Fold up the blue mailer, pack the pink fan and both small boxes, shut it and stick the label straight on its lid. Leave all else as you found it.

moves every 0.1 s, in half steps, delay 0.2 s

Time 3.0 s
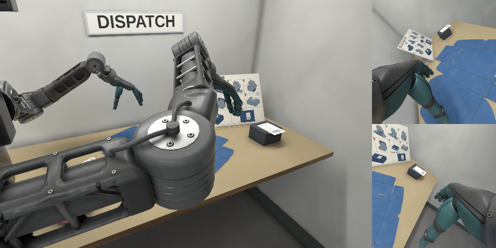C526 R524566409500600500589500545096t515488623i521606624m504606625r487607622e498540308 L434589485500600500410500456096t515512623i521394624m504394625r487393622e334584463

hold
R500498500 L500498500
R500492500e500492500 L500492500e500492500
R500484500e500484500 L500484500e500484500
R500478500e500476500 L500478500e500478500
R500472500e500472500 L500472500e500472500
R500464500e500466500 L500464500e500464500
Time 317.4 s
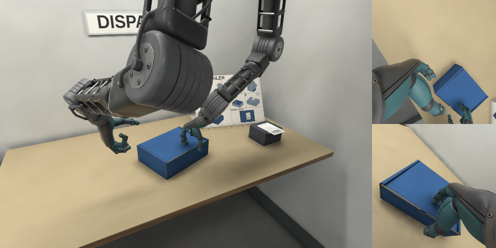C526 R506616448503600496428505569063t515508624i523586625m506586625r490540566e585527488 L454588415567541562541410515076t515499624i524408626m507408625r490460566e494518327

R498426501e514492520
R500454500
R500484500
hold
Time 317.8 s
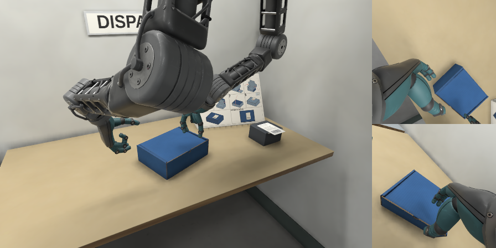C526 R506602449503600496428505569063t515508624i523586625m506586625r490540566e588525492 L454588415567541562541410515076t515499624i524408626m507408625r490460566e494518327

hold
hold
B500501494
B501502483
B502503471
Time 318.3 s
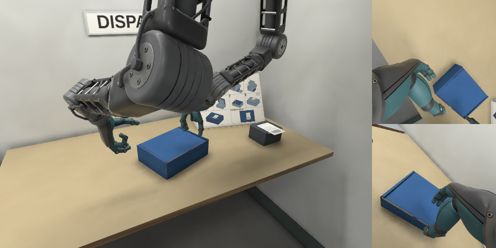C526 R506602448504600496428505569063t515508624i523586625m506586625r490540566e589525492 L454588415567541562541410515076t515499624i524408626m507408625r490460566e494518328

B502504461
B503506451
B503507441
R498500501 B503508434
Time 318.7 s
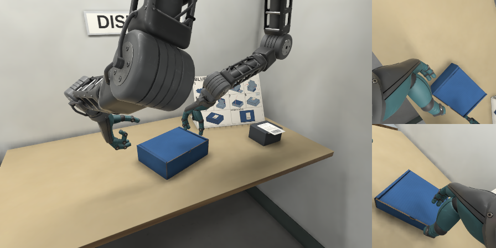C526 R508602451503600496435505576063t515508624i523586625m506586625r490540566e595525485 L453588423573541555543410511076t515499624i524408626m507408625r490460566e482518333

B503509429
B503510425
B503510423
B502510422
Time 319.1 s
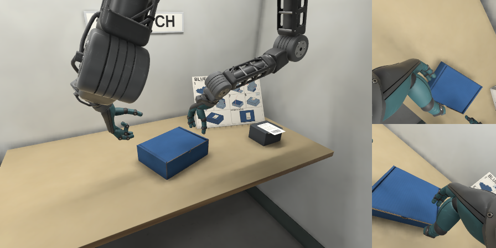C526 R514602456502600495454505589063t515508624i523586625m506586625r490540566e606525471 L454588441584541536544410501076t515499624i524408626m507408625r490460566e463518346

B501510424
B501510428
B500509434
B499508440
